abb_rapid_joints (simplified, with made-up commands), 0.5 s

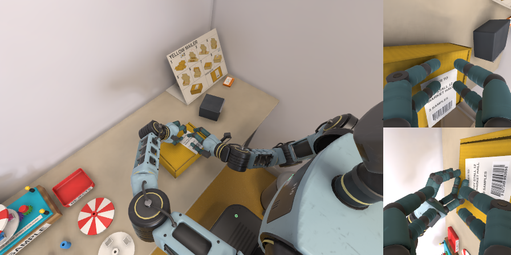R joints 12 11 -54 125 -38 -85 -129, 475 -37 948, 91 -5 -41, -41 1 -91, 33, tips 19 -25 131, 19 25 131, -19 25 132, -19 -24 131. L joints 82 16 -101 60 -52 49 -63, 572 -48 879, 2 -67 -74, 2 -74 67, 17, tips 19 17 131, 19 -17 131, -19 -17 131, -19 17 131. Torso joints 675. Base. Camera 214 301 1595, 38 -46 -80, -75 -67 3
T_ROB_R: MoveAbsJ [11.9,10.8,-53.8,125.2,-38.2,-84.6,-129.3], v10, fine, tool0;
T_ROB_R: g_MoveTo 33.2;
T_ROB_R: Set_thumb [18.7,-24.7,131.3];
T_ROB_R: Set_index [18.6,24.6,131.4];
T_ROB_R: Set_middle [-18.6,24.7,131.5];
T_ROB_R: Set_ring [-18.6,-24.1,131.4];
T_ROB_L: MoveAbsJ [82.1,16.1,-100.8,59.6,-51.6,48.9,-63.5], v10, fine, tool0;
T_ROB_L: g_MoveTo 17.3;
T_ROB_L: Set_thumb [18.8,16.7,131.1];
T_ROB_L: Set_index [18.6,-16.8,130.8];
T_ROB_L: Set_middle [-18.6,-17.3,131.2];
T_ROB_L: Set_ring [-18.6,16.8,131.2];
Set_torso [674.8];
Set_base [0.0,0.0,0.0];

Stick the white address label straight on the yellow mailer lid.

T_ROB_R: MoveAbsJ [9.0,6.5,-47.2,124.6,-23.1,-96.5,-136.5], v150, fine, tool0;
T_ROB_R: g_MoveTo 34.0;
T_ROB_R: Set_thumb [18.7,-25.2,131.3];
T_ROB_R: Set_index [18.6,25.4,131.3];
T_ROB_R: Set_middle [-18.6,25.7,131.8];
T_ROB_R: Set_ring [-18.6,-25.0,131.7];
T_ROB_L: MoveAbsJ [81.4,15.6,-100.8,58.6,-51.6,49.0,-64.1], v10, fine, tool0;
T_ROB_L: g_MoveTo 31.8;
T_ROB_L: Set_thumb [18.8,16.9,131.2];
T_ROB_L: Set_index [18.6,-30.8,134.3];
T_ROB_L: Set_middle [-18.6,-35.6,134.4];
T_ROB_L: Set_ring [-18.6,17.0,131.6];
Set_base [0.1,0.0,0.0];
